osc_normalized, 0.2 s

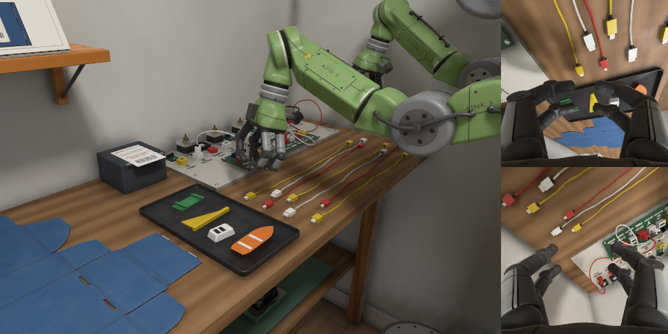R 470 -226 140, 23 11 -97, 47 86 21, 78, tips 19 -47 146, 18 47 146, -18 47 147, -18 -47 147. L 456 258 80, 8 27 -96, -94 34 2, 25, tips 19 20 131, 18 -20 130, -18 -21 130, -18 20 131. Base. Camera -28 831 416, 60 -69 -41, -75 -66 1

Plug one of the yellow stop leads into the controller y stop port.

[-0.119, 0.069, -0.075, -0.052, 0.014, 0.316, -0.24, 0.000, 0.000, 0.000, 0.000, 0.000, 0.000, 0.000, 0.000, 0.000, 0.000, 0.000, 0.000, 0.036, 0.073, -0.124, 0.023, -0.014, 0.298, 0.61, 0.000, 0.000, 0.000, 0.000, 0.000, 0.000, 0.000, 0.000, 0.000, 0.000, 0.000, 0.000, 0.000, 0.000, 0.000]
